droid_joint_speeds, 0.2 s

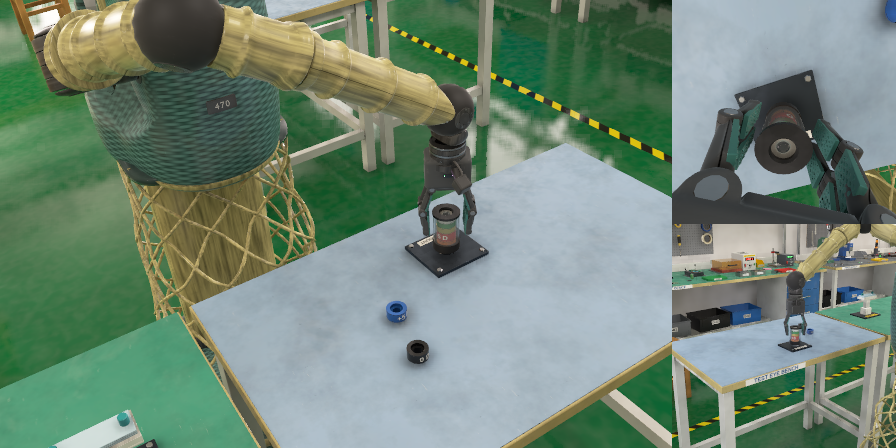R joints 112 -7 61 100 110 57 126, 548 284 77, -1 0 -100, -52 -85 1, 63. Torso joints 638. Base. Camera 1416 -326 852, -74 33 -59, 46 88 -9

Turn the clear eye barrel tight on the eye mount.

[-0.18, 0.09, 0.17, 0.00, -0.23, 0.19, -1.88, 0.44, 0.000, 0.000, 0.000, 0.00]
